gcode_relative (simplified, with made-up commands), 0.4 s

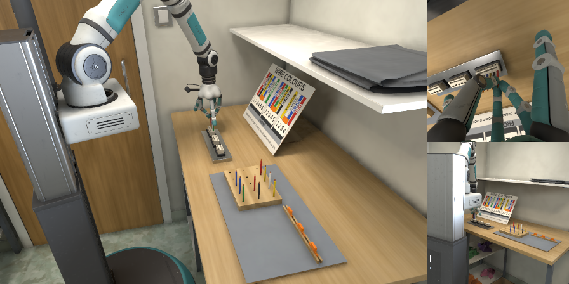R 539 206 102, 0 0 -100, 100 2 0, 1, tips 0 -9 146, 96 -31 142, 5 6 147, -6 6 147, -99 -32 140. Base. Camera 23 -912 630, 37 80 -48, 90 -44 -4

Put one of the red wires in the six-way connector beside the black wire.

G91 G1 X0.0 Y0.8 Z6.7 A0.0 B0.0 C0.0 S4.0
M100 (thumb) 0.0 -6.0 1.7
M100 (middle) 3.2 4.3 2.2
M100 (ring) -4.2 5.4 2.5
